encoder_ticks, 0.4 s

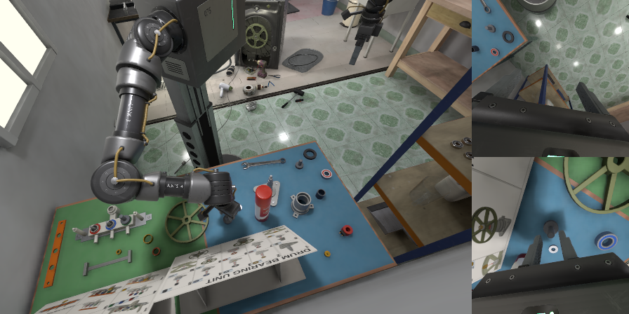R joints 38 62 -67 105 -71 -27 38, 365 -427 66, 0 -1 -100, -100 9 0, 33. L joints 118 31 -121 93 -73 22 149, 564 288 384, 0 0 -100, 0 100 0, 110. Torso joints 939. Base. Camera 589 -645 852, -34 48 -81, 86 50 -6
2484,2758,1285,3246,1240,1735,2484,33,3386,2403,667,3107,1223,2304,3742,110,939,0,0,2048

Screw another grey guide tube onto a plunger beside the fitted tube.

2450,2741,1279,3193,1301,1727,2426,0,3386,2403,667,3109,1223,2303,3742,110,940,0,0,2048
